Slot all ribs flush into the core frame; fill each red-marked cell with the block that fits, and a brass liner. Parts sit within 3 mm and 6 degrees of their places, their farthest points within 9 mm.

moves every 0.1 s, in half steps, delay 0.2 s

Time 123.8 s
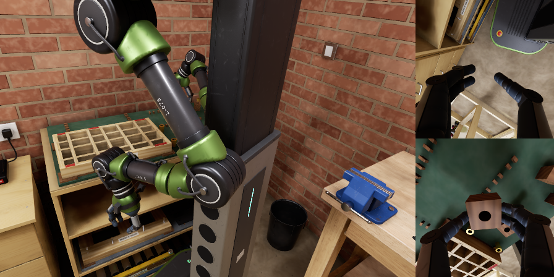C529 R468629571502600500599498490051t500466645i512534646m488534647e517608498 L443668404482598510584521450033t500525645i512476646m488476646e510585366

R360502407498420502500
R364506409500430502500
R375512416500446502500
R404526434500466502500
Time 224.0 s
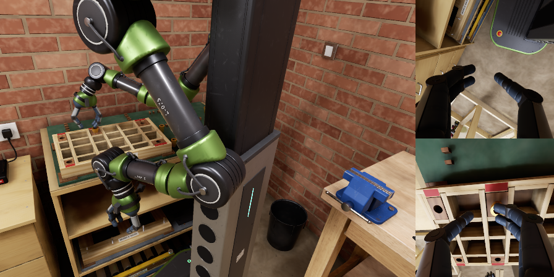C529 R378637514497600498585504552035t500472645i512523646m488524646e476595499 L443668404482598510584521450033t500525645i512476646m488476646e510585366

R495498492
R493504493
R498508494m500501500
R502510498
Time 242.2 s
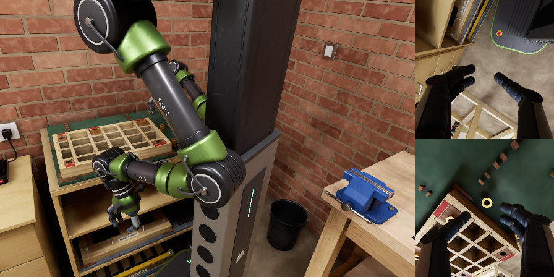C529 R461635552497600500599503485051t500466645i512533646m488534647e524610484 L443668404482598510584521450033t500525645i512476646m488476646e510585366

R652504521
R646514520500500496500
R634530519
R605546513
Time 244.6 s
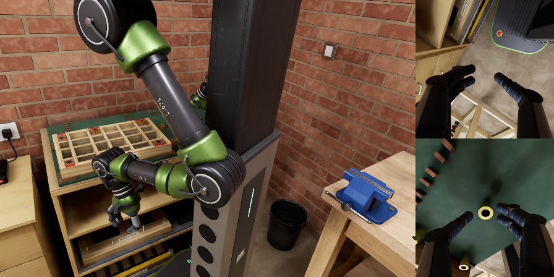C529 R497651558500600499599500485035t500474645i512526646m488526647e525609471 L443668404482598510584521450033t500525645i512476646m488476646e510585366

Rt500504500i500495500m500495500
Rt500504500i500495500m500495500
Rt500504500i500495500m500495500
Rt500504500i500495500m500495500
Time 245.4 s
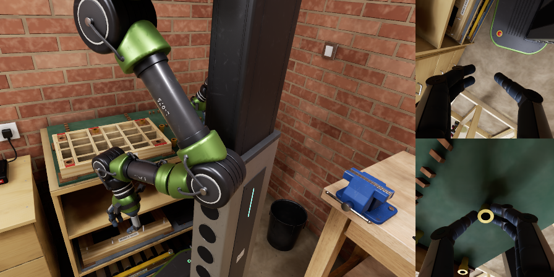C529 R497652558500600500599500485020t500480646i512518647m488517647e525609471 L443668404482598510584521450033t500525645i512476646m488476646e510585366

R500498500t500530484i500478490m500479490
R500486498t500524489i500482493m500483493
R498468498t500521491
R493436493i500481492m500483493
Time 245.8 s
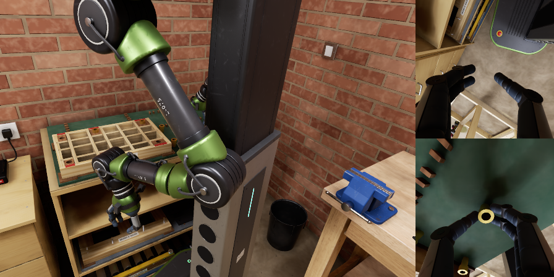C529 R497652558500600499599500485015t500484643i512517646m488516646e525609471 L443668404482598510584521450033t500525645i512476646m488476646e510585366

R483410485500496500500
R456402459500490500500t500522490i500479491m500482492
R428410434500484498500t500525488i500477490m500479491
R404438408500478498500t500528486i500474488m500477489
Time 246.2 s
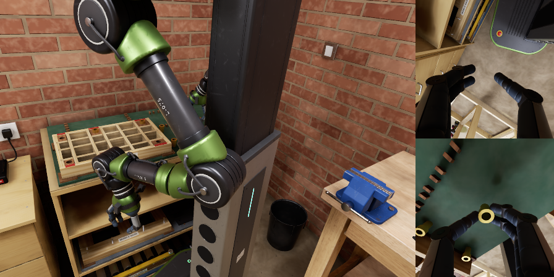C529 R493638554500600500599500488016t500484644i512517646m488515646e526609472 L443668404482598510584521450033t500525645i512476646m488476646e510585366

R389464395500474498500t500529484i500473487m500476488
R382484387500470498500t500528485
R380494386498470498500
R378498386498470498500
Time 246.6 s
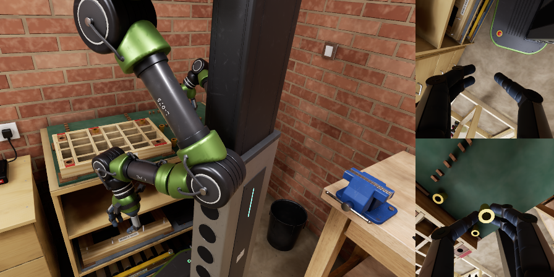C529 R475632538502600501600498502015t500484643i512517646m488515646e531608470 L443668404482598510584521450033t500525645i512476646m488476646e510585366

R378502386498470500500
R378502386500470500500
R378502384500470500500
R378500384500470498500
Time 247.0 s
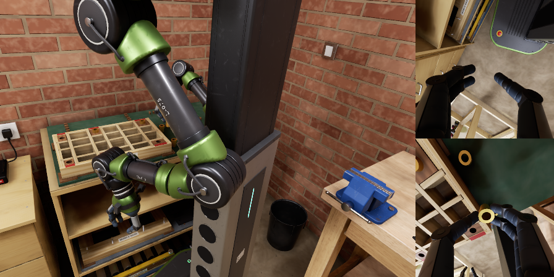C529 R458632522504600501598496517015t500484643i512517646m488515646e535609474 L443668404482598510584521450033t500525645i512476646m488476646e510585366

R378500384500470498500
R376500384500470498500
R376500384500470500500
R376500384500470500500
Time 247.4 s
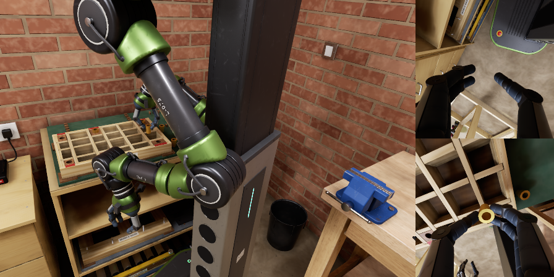C529 R439632504505600502594494533015t500484643i512517646m488515646e527610483 L443668404482598510584521450033t500525645i512476646m488476646e510585366

R378502386500472500500
R382506389498476500500
R391514399498482500500
R417526421498488500500
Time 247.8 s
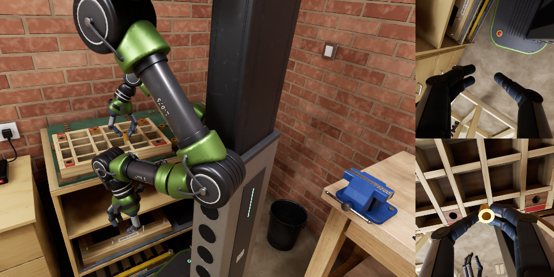C529 R417632484506600503587494548015t500484643i512517646m488515646e511609485 L443668404482598510584521450033t500525645i512476646m488476646e510585366

R446536448
R472530472
hold
Rt500527486i500472486
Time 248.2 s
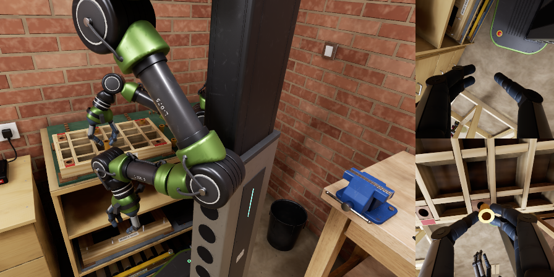C529 R408637475506600503585493552015t500484643i512517646m488515646e502607484 L443668404482598510584521450033t500525645i512476646m488476646e510585366

R500502500
hold
hold
R502500500502500500500
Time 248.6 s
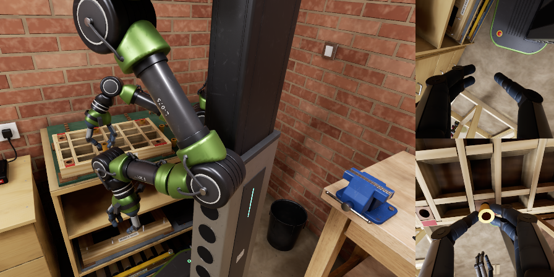C529 R408638475505600503585494552014t500484643i512517646m488515646e502607483 L443668404482598510584521450033t500525645i512476646m488476646e510585366

R504502500506500500500
R504506500
R504510500
R502512500
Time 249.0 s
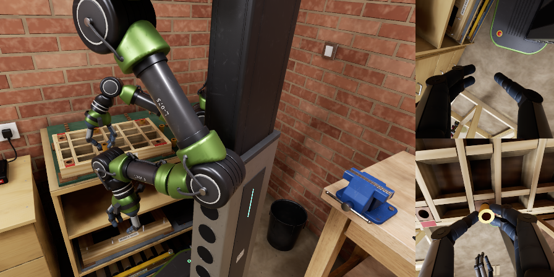C529 R408638475506600505585493552014t500484643i512516646m488515646e502607483 L443668404482598510584521450033t500525645i512476646m488476646e510585366

R502514500
R502514500
R502514500
R504516500
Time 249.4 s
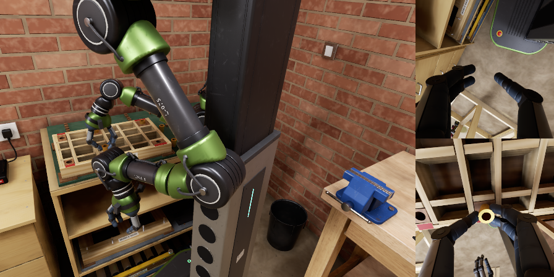C529 R408640475506600506585492552014t500484643i512516646m488515646e503607483 L443668404482598510584521450033t500525645i512476646m488476646e510585366

R504520502
R502522502
R502524502
R502524502
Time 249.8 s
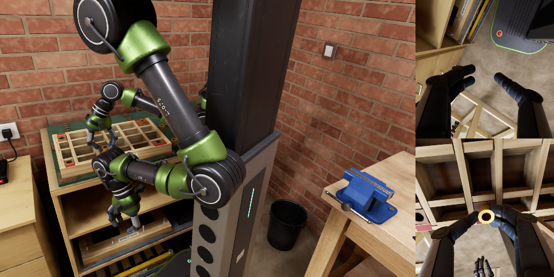C529 R408642475505600506585493552014t500484643i512516645m488515645e503607483 L443668404482598510584521450033t500525645i512476646m488476646e510585366

R502526502
R502524502
hold
hold
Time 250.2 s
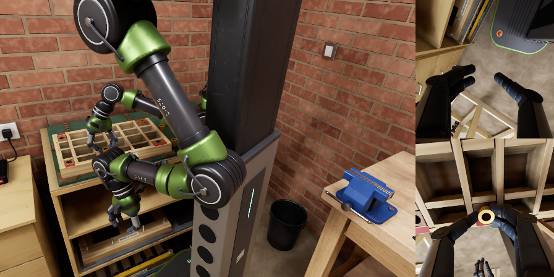C529 R408643475505600506585493552014t500484643i512516645m488515645e504607483 L443668404482598510584521450033t500525645i512476646m488476646e510585366

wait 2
Rt500514494i500486494m500488495
R502506502t500501500i500499500m500499500
R502492502t500499500i500501500m500501500
R502474502t500497500i500502500m500502500
R498464498498500502500t500497500i500503500m500503500
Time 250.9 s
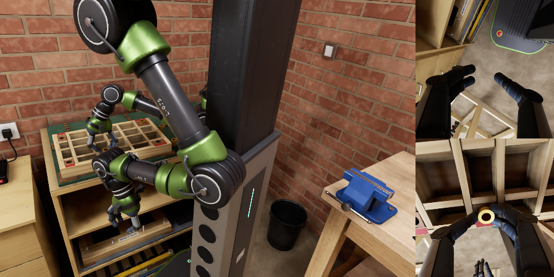C529 R408644475505600506585492552017t500482644i512517646m488516646e504608483 L443668404482598510584521450033t500525645i512476646m488476646e510585366

R492462495497500506500t500494500i500507500m500507500
R481474488493500511500t500493501i500507500m500509500
R475486484489500513500i500505501m500506501
R475496486489500513500t500497501i500503501
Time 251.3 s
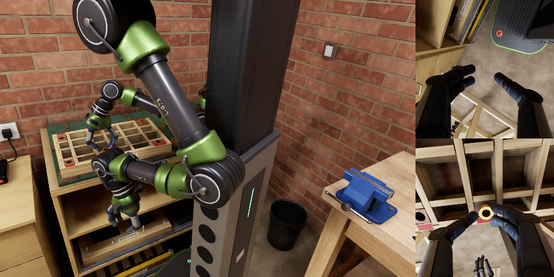C529 R407639474503600504585495552029t500477644i512523646m488523646e503607483 L443668404482598510584521450033t500525645i512476646m488476646e510585366

R481504490491500509500
R492514495t500499501
R500522498
R504526500
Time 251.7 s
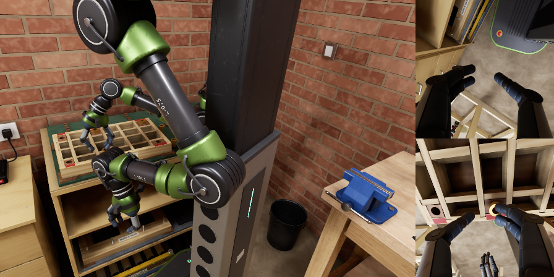C529 R403639472498600499585502552035t500474645i512526647m488526647e502607483 L443668404482598510584521450033t500525645i512476646m488476646e510585366

R506534501m500501500
R506540501
R506544501
R504536500i500503502m500503502
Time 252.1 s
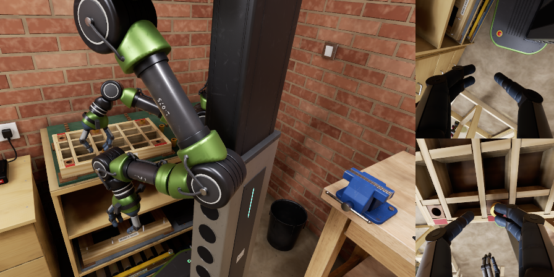C529 R403641472497600499585503552034t500473646i512524645m488524645e503607483 L443668404482598510584521450033t500525645i512476646m488476646e510585366

hold
Ri500505504m500504504
R502530500m500505504
R500516498i500506505
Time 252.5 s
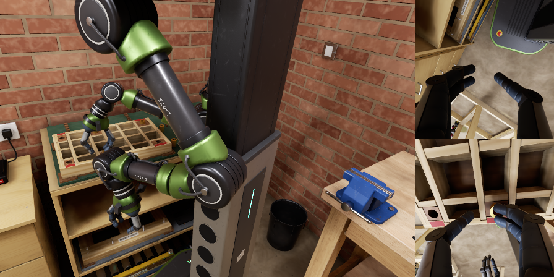C529 R404641473498600499586502552033t500473646i512523644m488524644e503607483 L444668404482598511584521450033t500525645i512476646m488476646e510585366

R498500498m500506505
R500498498i500507504m500506504
Rm500506503
hold
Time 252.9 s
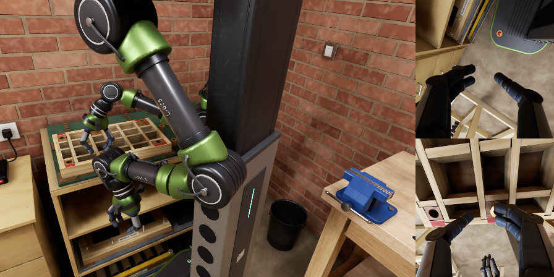C529 R403640472498600499585502552036t500473646i512526648m488526648e502607483 L443668404482598510584521450033t500525645i512476646m488476646e510585366

Ri500505501m500504501
hold
Ri500504500m500503500
R509496507500498502500t500494500i500510500m500510500
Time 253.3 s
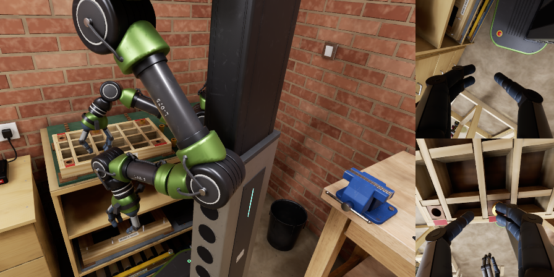C529 R403640472497600499585503552037t500473646i512527648m488527648e503607483 L443668404482598510584521450033t500525645i512476646m488476646e510585366

R520480518500494500500t500493500i500511499m500511499
R537470539500478502500i500511499m500511499
R557470559500456504500i500501499m500502499
R568478573505436512500i500497499m500497499
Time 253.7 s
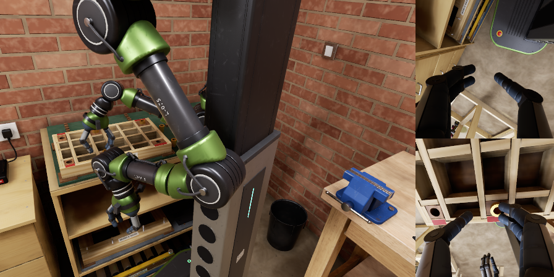C529 R405639474497600499584503553051t500468646i512536648m488536648e504608484 L443668404482598510584521450033t500525645i512476646m488476646e510585366

R570488572510426523500i500495499
R565494563519424535500
R561500555526428542500m500498500
R558500551534430547500
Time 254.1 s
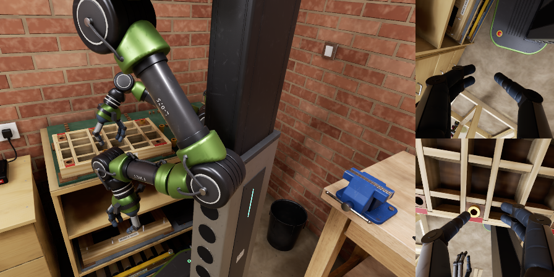C529 R416635486487599500557507582051t500466646i512534647m488535647e514609486 L443668404482598510584521450033t500525645i512476646m488476646e510585366

R556502549542434547500
R556502551550434542500
R556502551555436536500
R557502555560436527500
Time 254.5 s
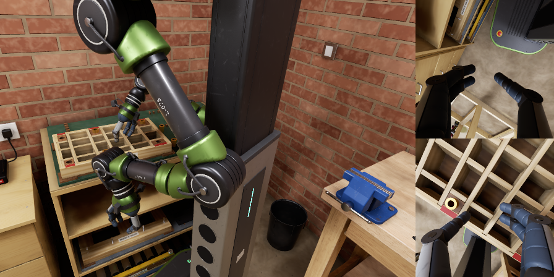C529 R423636493463593509526501596050t500466646i512534646m488533647e529609482 L443668404482598510584521450033t500525645i512476646m488476646e510585366

R559502557564436517500
R559502559565436509500
R561500561566436498500
R561500563565436491500
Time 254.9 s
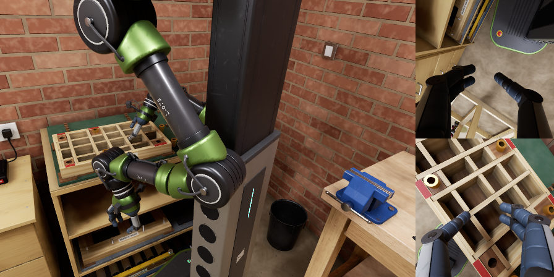C529 R433636504443579522489466593050t500466646i512534646m488533647e540608477 L443668404482598510584521450033t500525645i512476646m488476646e510585366

R562500565567438482500
R564500565564438477500
R564500565564438473500
R566500565562438469500
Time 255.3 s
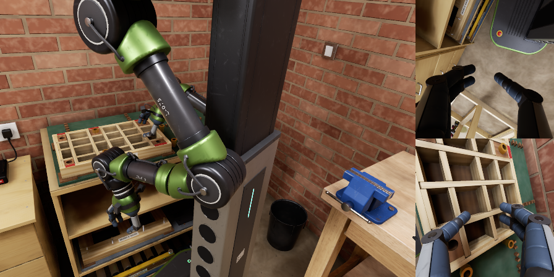C529 R442635513439574528461440570050t500466646i512534646m488533647e544607474 L443668404482598510584521450033t500525645i512476646m488476646e510585366

R566500565561438467500
R566500565561440465500
R567500563561438463500
R574500566557440459500
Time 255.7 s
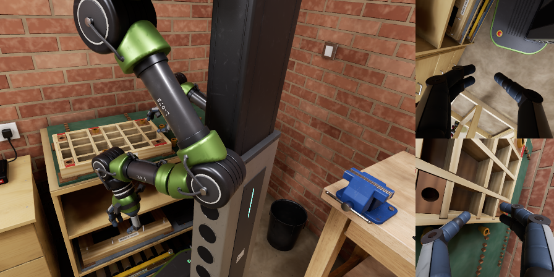C529 R454635525440573533430432523050t500466646i512534646m488533647e547606471 L443668404482598510584521450033t500525645i512476646m488476646e510585366

R584500571550442452500
R597498578538454447500
R613498585521472440500
R630496587505488441500
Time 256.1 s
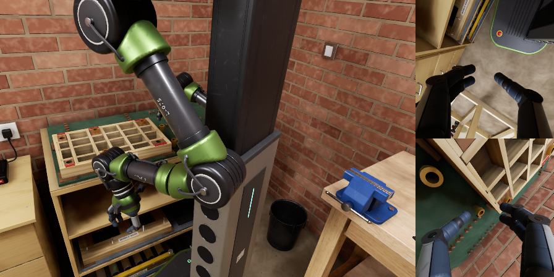C529 R465636535445576535416447485050t500466646i512534646m488533647e550604465 L443668404482598510584521450033t500525645i512476646m488476646e510585366

R640496585496500446500
R649498574490504451500
R656498561484506455500
R662498543479506460500
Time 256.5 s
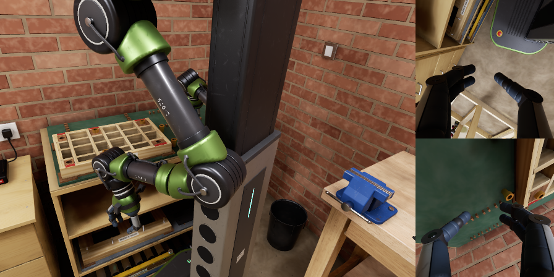C529 R489635549471590533405478476050t500466646i512534646m488533647e541606462 L443668404482598510584521450033t500525645i512476646m488476646e510585366

R665498526473504462500
R668500512465502469500
R669500504460502473500
R664510498460502479500
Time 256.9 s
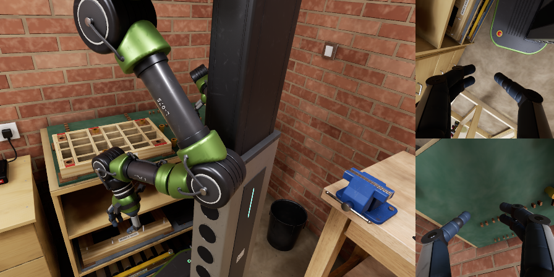C529 R513635554489597523402494479050t500466646i512534646m488533647e531607462 L443668404482598510584521450033t500525645i512476646m488476646e510585366

R656524497471500486500
R628542495481500494500
R584556497492500497500
R544552498
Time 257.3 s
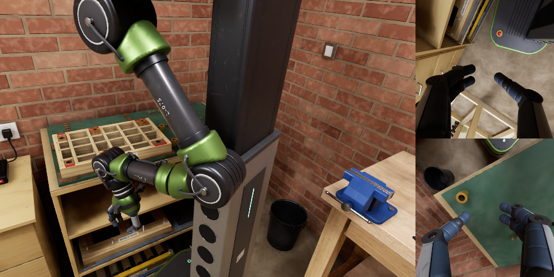C529 R539638554499600503402499480050t500466646i512534646m488533647e524608467 L443668404482598510584521450033t500525645i512476646m488476646e510585366

R516536499
hold
hold
hold
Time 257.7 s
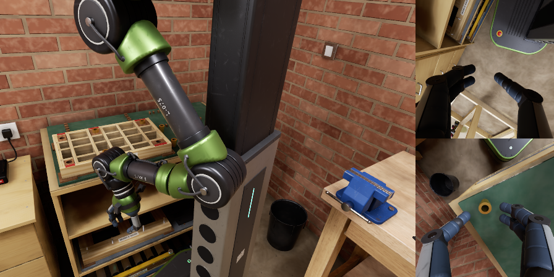C529 R547645553499600500402499480050t500466646i512534646m488533647e522608466 L443668404482598510584521450033t500525645i512476646m488476646e510585366

hold
R500510500t500504500i500496500m500496500
R500520500t500505500i500495500m500495500
R500528500t500505500m500495500
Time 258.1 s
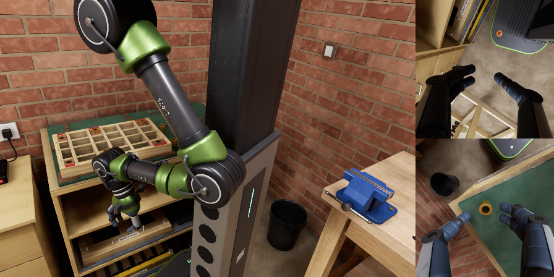C529 R547646553500600500402500480047t500468646i512532646m488532647e522608465 L443668404482598510584521450033t500525645i512476646m488476646e510585366

R498528500t500506500i500495500m500495500
R498524500t500506500i500495500m500495500
R498520500t500506500i500495500m500495500
R500512500t500506500i500495500m500495500
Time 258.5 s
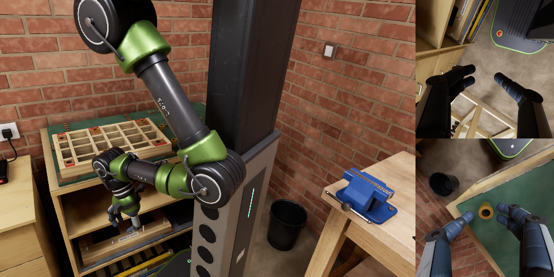C529 R547651553500600500402500480034t500475646i512526646m488526647e522608465 L443668404482598510584521450033t500525645i512476646m488476646e510585366

Rt500506500i500495500m500495500
Rt500506500i500495500m500495500
Rt500506500i500495500m500495500
Rt500506500i500495500m500495500
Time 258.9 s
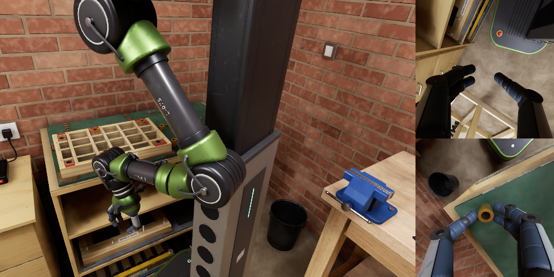C529 R547652553500600500402500480023t500481646i512521646m488521647e522608464 L443668404482598510584521450033t500525645i512476646m488476646e510585366

Rt500501500i500499500m500499500
Rt500513494i500491497m500490496
Rt500525486i500481492m500480491
Rt500533480i500473488m500473488
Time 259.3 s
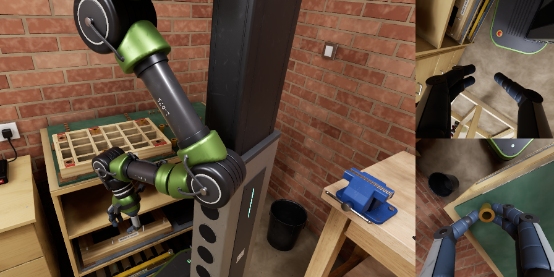C529 R547652553500600500402500480017t500484645i512520647m488518647e522608464 L443668404482598510584521450033t500525645i512476646m488476646e510585366

R500498500t500530482
R500486500i500472487
R498468500t500528484i500471487
R492438499500496500500
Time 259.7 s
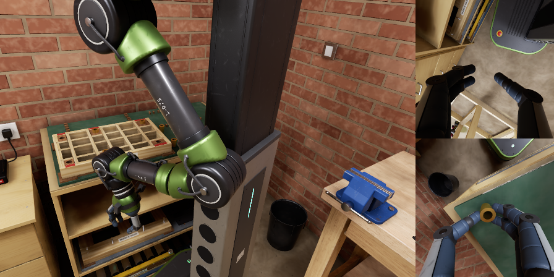C529 R547651553500600500402500480015t500487644i512520647m488517646e522608464 L443668404482598510584521450033t500525645i512476646m488476646e510585366

R478412496500490500500
R445404489500474500500
R408410480500456502500
R373436472498440502500
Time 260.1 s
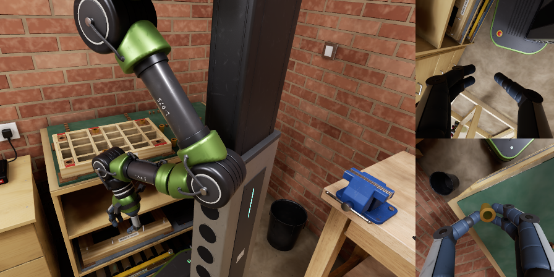C529 R542638552500600500404500472015t500487644i512520647m488517646e523608465 L443668404482598510584521450033t500525645i512476646m488476646e510585366

R355462468498432502500
R344484463496428502500
R342494459496426504500
R343500451496424504500
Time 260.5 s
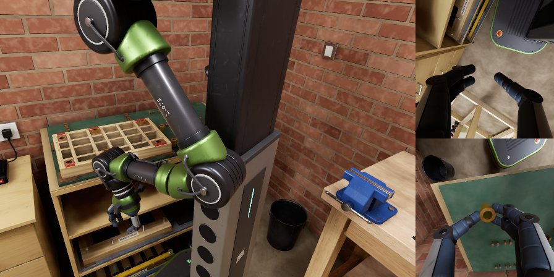C529 R519632547500600499420499440015t500487644i512520647m488517646e530607461 L443668404482598510584521450033t500525645i512476646m488476646e510585366

R347500441496424504500
R350502430496424504500
R355500420494424502500
R362502409494424502500
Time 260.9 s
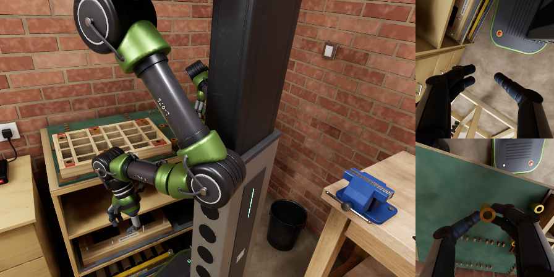C529 R498631540499600498447498415015t500487644i512520647m488517646e540606464 L443668404482598510584521450033t500525645i512476646m488476646e510585366

R367500401494424502500
R373502392496424502500t500527485i500471486
R378502388496426502500
R384508389496438500500
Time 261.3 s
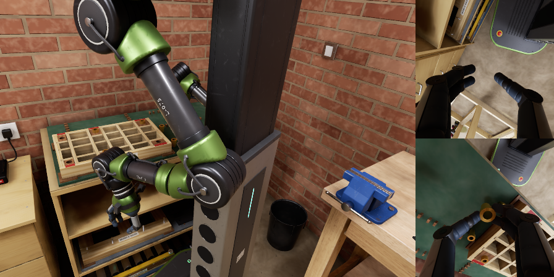C529 R474631523501600495492496400015t500487644i512520647m488517646e544607473 L443668404482598510584521450033t500525645i512476646m488476646e510585366

R395514398496450500500
R419528420496468500500
R445536446
R471532470
